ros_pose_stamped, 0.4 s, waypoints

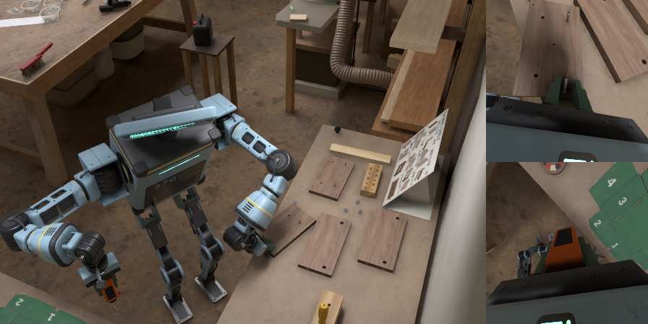R 406 -415 1005, 1 0 -100, 0 -100 0, 42. L 461 187 816, 1 71 -71, 100 -1 0, 24. Base. Camera 1390 -484 2312, -63 39 -68, 56 82 -5
right_pose: {position: {x: 0.4059, y: -0.4147, z: 1.0046}, orientation: {x: 1.000, y: 0.000, z: 0.004, w: 0.001}}
right_gripper: {position: 0.0418}
left_pose: {position: {x: 0.4612, y: 0.1872, z: 0.8160}, orientation: {x: -0.655, y: -0.651, z: -0.274, w: 0.269}}
left_gripper: {position: 0.0236}
base: {forward: 0.0000, left: 0.0000, turn_left: 0.000}

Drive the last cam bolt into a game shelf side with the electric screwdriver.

right_pose: {position: {x: 0.4055, y: -0.4147, z: 1.0056}, orientation: {x: 1.000, y: 0.000, z: 0.004, w: 0.001}}
right_gripper: {position: 0.0318}
left_pose: {position: {x: 0.4612, y: 0.1872, z: 0.8151}, orientation: {x: -0.655, y: -0.651, z: -0.274, w: 0.269}}
left_gripper: {position: 0.0000}
base: {forward: 0.0000, left: 0.0001, turn_left: 0.000}
